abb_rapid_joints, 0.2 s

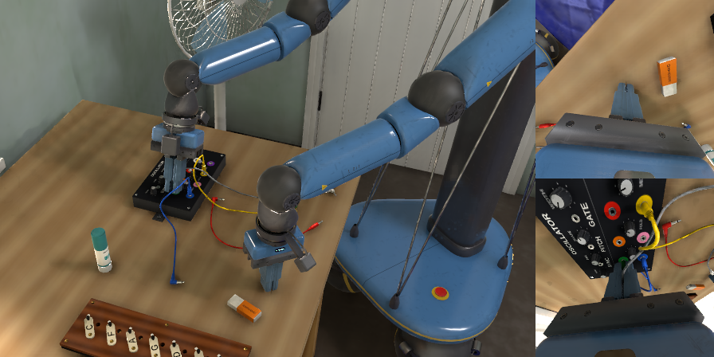R joints -6 49 37 14 -69 -39, 751 -99 52, 28 25 -93, -67 74 0, 7. L joints -2 50 32 0 -80 -97, 697 190 13, 5 -1 -100, 99 -15 5, 2. Torso joints 578. Camera 1107 792 867, -42 -64 -64, -85 53 3
T_ROB_R: MoveAbsJ [-5.7,49.4,37.0,13.8,-69.1,-39.2], vmax, fine, tool0;
T_ROB_R: g_MoveTo 6.7;
T_ROB_L: MoveAbsJ [-2.2,49.6,32.5,0.5,-79.6,-96.7], vmax, fine, tool0;
T_ROB_L: g_MoveTo 2.1;
Set_torso [578.4];

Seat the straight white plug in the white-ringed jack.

T_ROB_R: MoveAbsJ [-5.7,49.3,37.0,13.7,-69.3,-39.1], vmax, fine, tool0;
T_ROB_R: g_MoveTo 0.0;
T_ROB_L: MoveAbsJ [-2.2,50.1,31.5,0.4,-79.1,-96.7], vmax, fine, tool0;
T_ROB_L: g_MoveTo 0.0;
